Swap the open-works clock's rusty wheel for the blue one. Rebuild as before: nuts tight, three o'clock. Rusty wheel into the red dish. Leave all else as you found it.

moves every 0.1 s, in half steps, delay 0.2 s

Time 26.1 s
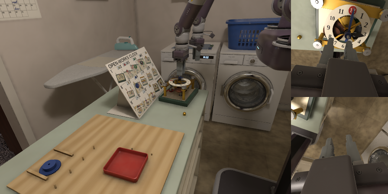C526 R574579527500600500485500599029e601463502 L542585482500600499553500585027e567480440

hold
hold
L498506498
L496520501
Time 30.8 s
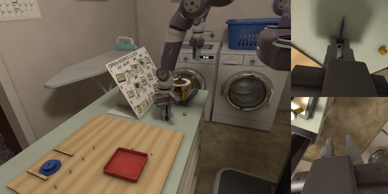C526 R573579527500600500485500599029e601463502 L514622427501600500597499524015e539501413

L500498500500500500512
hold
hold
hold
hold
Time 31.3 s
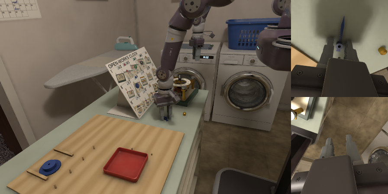C526 R573579527500600500485500599029e601463502 L514622427501600500597499524027e539501413

L502482498
L502458500502504502500
L503434507502512502500
L508414512500524500500
L513406517498532498500
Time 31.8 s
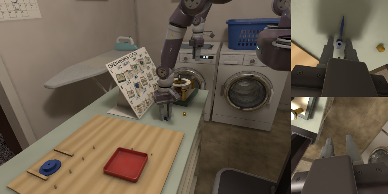C526 R573579527500600500485500599029e601463502 L514614427499600501598500520027e540493413

L514406523498534498500
L516416532498534500500
L522432543500534500500
L531450561500532498500
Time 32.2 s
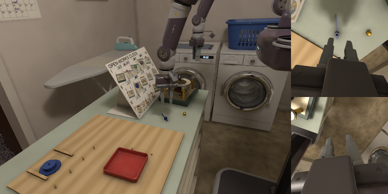C526 R574579527500600500485500599029e601463502 L516597431500600500600500499027e546477414

L540468579500528498500
L546480590500524500500
L547490593500522500500
L547494593500522500500
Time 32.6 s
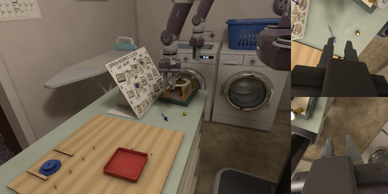C526 R573579527500600500485500599029e601463502 L523587446500600500597500477027e554472422

L548496591500522498500
L547496593502522498500
L545496592502522498500
L543496582502520500500
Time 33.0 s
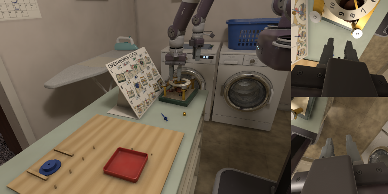C526 R574579527500600500485500599029e601463502 L533586466500600499592500461027e562475433

L536496566502518500500
L522498543502512500500
L509498518
hold
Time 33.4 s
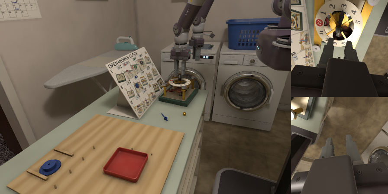C526 R574579528500600500485500599029e601463502 L541586483500600500586500449027e567480440

hold
L501502496
L498516498
L496534501
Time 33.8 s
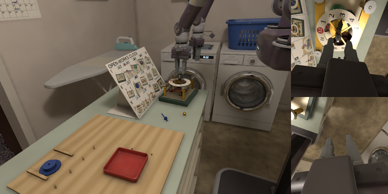C526 R573579527500600500485500599029e601463502 L542586484500600500585500448027e568480440

L496542499
L498540498500500500500
L501524496
hold
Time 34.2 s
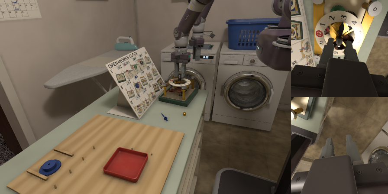C526 R574579527500600500485500599029e601463502 L541593484500600500585500448027e566487442

hold
hold
L500498498500500500473
hold
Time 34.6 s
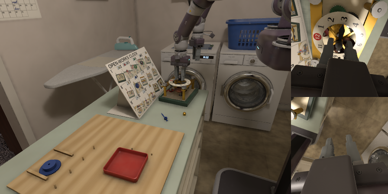C526 R574579527500600500485500599029e601463502 L541595484500600500585500448027e566488442

hold
hold
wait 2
L500482498
L500466498
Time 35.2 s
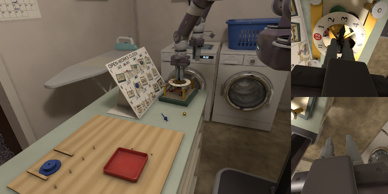C526 R574579527500600500485500599029e601463502 L541595484500600500585500448015e566488442

L502456498
R499498494 L500456492500498500500
R488500477 L490466469500490500500
R473502458 L477480441500482498500
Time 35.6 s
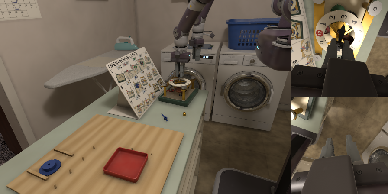C526 R573579527500600500485500599029e601463502 L541588484500600500586500448015e567482440

R457502437 L467496418500474498500
R447504425 L461504407500468500500
R446506420 L459506405500468500500
R446506420 L461508407498468500500
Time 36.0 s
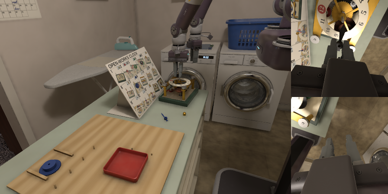C526 R563580513500600500485500599029e595464495 L533586466500600501595500468015e561475432

R446506420 L466522414498466502500
R446506420 L473540428498466502500
R444506420 L478562445500466500500
R446506422 L483580460500466500500
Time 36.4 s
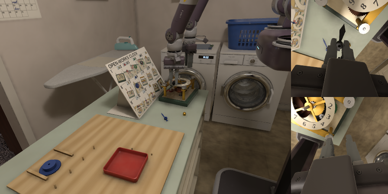C526 R551582496500600500485500599029e588466484 L526593449501600500600499493015e554476424

R454506434 L489590471500466502500
R465504448 L494594478500468502500
R481500472 L497584485500474502500
L500566492502480502500
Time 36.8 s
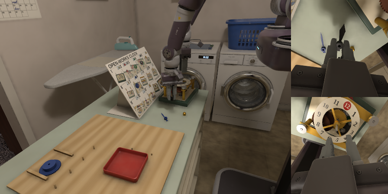C526 R542583484500600500485500599029e583470475 L523610444501600500599499514015e548491424

L501548496
L502530498
L502514498500500500500
L502504500
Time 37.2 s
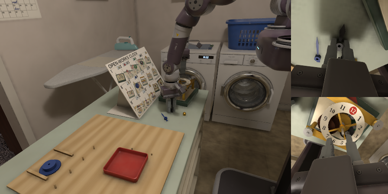C526 R542583483500600500485500599029e582470474 L523622442500600500597500523015e546501424

hold
hold
hold
hold
hold
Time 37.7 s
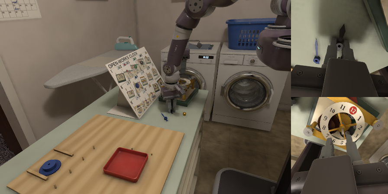C526 R542583483500600500485500599029e582470474 L523622442500600500597500523015e546502424

R502500500
hold
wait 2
R495514507 L502502498500500500512
R488530512 L502500498
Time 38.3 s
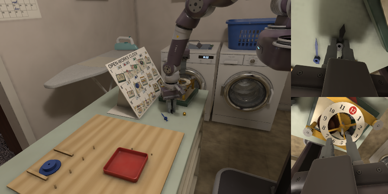C526 R542583484500600500485500599029e582470474 L523622442500600500597500523015e546502424

R490542508
R497544504
R504542501
R504538499
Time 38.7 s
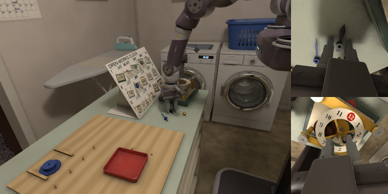C526 R539592486500600500485500599029e579478476 L523622442500600500597500523027e546502424

R502522498
R502508498 L502498498
hold
R502498498500500500471
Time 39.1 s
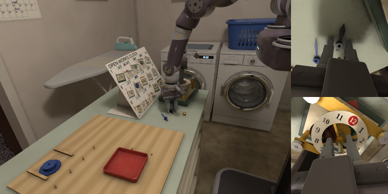C526 R540597485500600500485500599029e578482476 L523622442500600500597500523027e546501424

hold
hold
R502498500
hold
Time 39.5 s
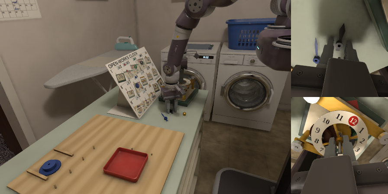C526 R540597485500600500485500599017e578483476 L523622442500600500597500523027e546501424

hold
hold
hold
L502498500
L504498501
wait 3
R502476500 L502472500
R500454500 L502444502500496500500
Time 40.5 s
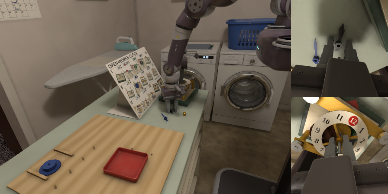C526 R540597485500600500485500599017e578483476 L523622442500600500597500523027e546501424

R500442500 L504420509500484500500
R504444503 L509408516500474500500
R515452517 L512404523500470500500
R529462538 L515408525500468498500
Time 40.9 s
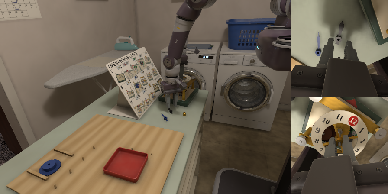C526 R540588485500600500485500599017e581474476 L524610444500600500595500531027e549487423

R547476562 L522420535500466498500
R561488577 L530436544500466500511
R567496584 L541458553498466500500
R567496584 L546474560500466498507
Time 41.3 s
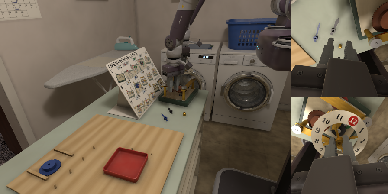C526 R547582495500600499485501599017e587468483 L528591450500600501585500553028e556474425

R567496584 L548484566500466498500
R564496581 L552490567500468498505
R556496570 L548492560502472498500
R545496553 L540494548502476500500
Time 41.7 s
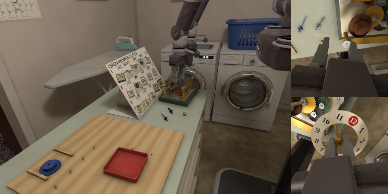C526 R561582514500600499485501599017e594466495 L537586464500600500569500573050e564473432

R525496529 L524496525500486500500
R509498508 L507498505
R500498498 L498498498502500498500
hold
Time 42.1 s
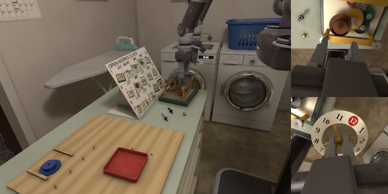C526 R569581524500600499485501599017e598465500 L544585472500600499558501582050e568474435

R500498498502500500500
R502498498
hold
hold
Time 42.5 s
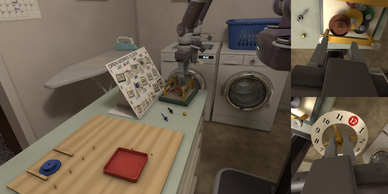C526 R569581524500600500485500599017e598465500 L544585472500600500558500582050e567474435

hold
R499496496 L501500496
R499496494
L501498496
hold
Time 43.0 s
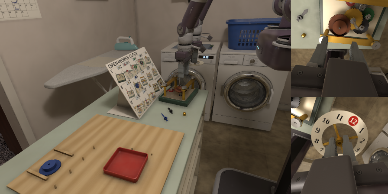C526 R569581523500600500485500599017e598465500 L544586472500600500558500581050e567474435

hold
hold
L489512502
L480528508
L487540506
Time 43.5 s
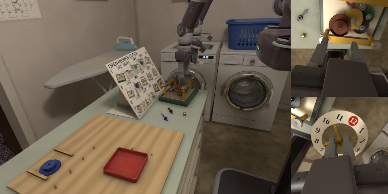C526 R569581523500600500485500599017e598465500 L544586472500600500558500581050e567475436

L496546501
L500546498
L503546496
L503544496
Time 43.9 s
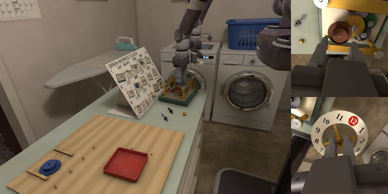C526 R569581523500600500485500599017e598465500 L541595474501600500558500582050e564484438

L501540496
L500524498
hold
hold
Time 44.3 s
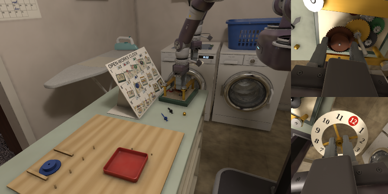C526 R569581523500600500485500599017e598465500 L541605474501600500558500582050e563491439

L500496498500500500460
L500498498500500500460
L500498498500500500490
L500498498500500500490
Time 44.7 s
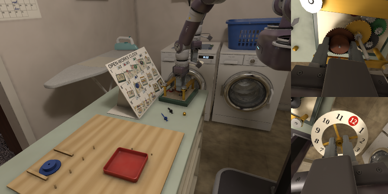C526 R569581523500600500485500599017e598465500 L541605474501600500558500582041e563491439

L500498498500500500490
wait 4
L500492498502500502500
L500486498
L500482498
L500482498
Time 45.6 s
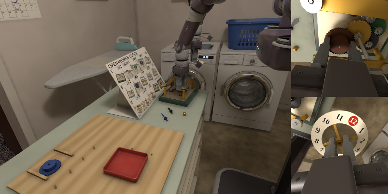C526 R569581523500600500485500599017e598465500 L541604474500600500558500582041e564490439

L500482498502500502500
L500486498503500505500
L500488498505500507500
L500488498506500509500
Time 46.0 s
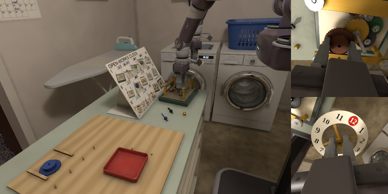C526 R569581523500600500485500599017e598465500 L541601474499600501558500582041e564487439

L500492498506500511500
L501494496506500511500
L498494498508500512500
L498494498508500512500
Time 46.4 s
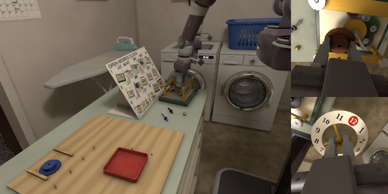C526 R569581523500600500485500599017e598465500 L541600474491600505558501582041e567484438

L494494499506500509500
L490494498505500507500
L486494497503500505500
L486492497
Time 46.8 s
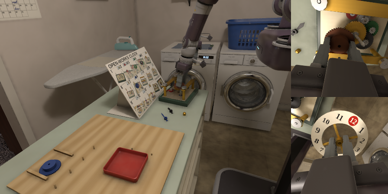C526 R569581523500600500485500599017e598465500 L540599474484598510558501582041e568483437

L491482496496500497500
L494470497494500491500
L496452497490500486500
L495438495489500482500
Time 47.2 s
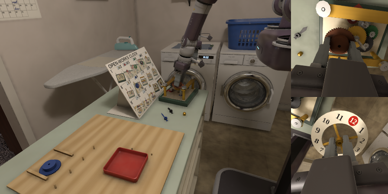C526 R569581523500600500485500599017e598465500 L537596474485599509558501582041e566481436

L488436479489500482500
L480448457491500484500
L465476430494500491500
L452500409
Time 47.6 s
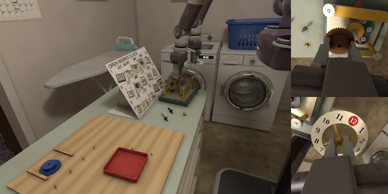C526 R569581523500600500485500599017e598465500 L535585471497600502558500581041e563473432

L450514399
L450516399
Re498502498 L451518397e450500452
L450516401
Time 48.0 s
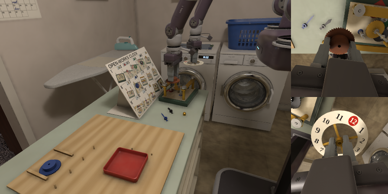C526 R569581523500600500485500599017e598465500 L525585453500600501558499581041e554472422

L450516399
L450516399
L448516398
L450516401
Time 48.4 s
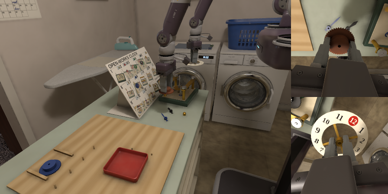C526 R569581523500600500485500599017e598465500 L514589432500600501558499581041e544473410

L450516401
L450516399
L450516399
L448516398
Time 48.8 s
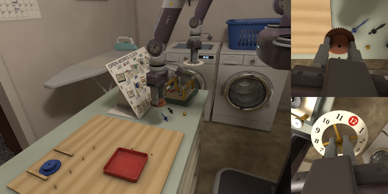C526 R569581523500600500485500599017e598465500 L503593411500600501558499581041e537477397

L450516401
L450516399
L450514399498500502500
L452514401
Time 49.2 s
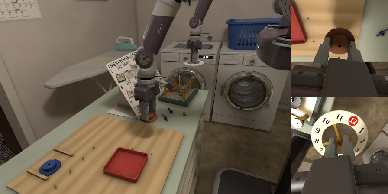C526 R569581523500600500485500599017e598465500 L492597389500600501558499581041e531484382

L450516401
L451516403
L457514414
L466510432
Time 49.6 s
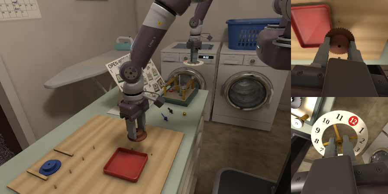C526 R569581523500600500485500599017e598465500 L481601368500600501558499581041e528495369

L483504462
L494498487
hold
hold
